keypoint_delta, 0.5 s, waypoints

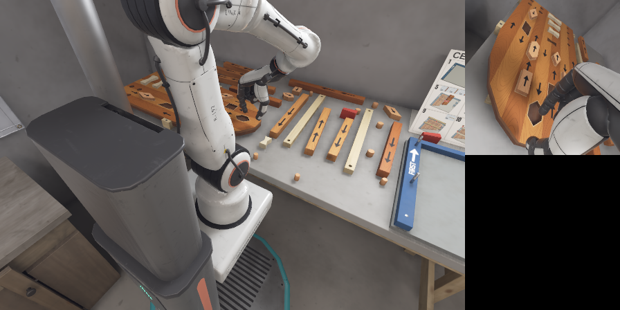R 67 463 721, 0 100 2, -70 -2 71, 25, tips 21 34 176, 22 100 178, 9 62 105, -14 57 94, -30 55 84. Base. Camera 1409, -1 69 73, 100 1 0

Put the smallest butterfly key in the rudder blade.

R550518416506500503494502488t500500500i499499500m500500500r500499499l500500500 B500500500
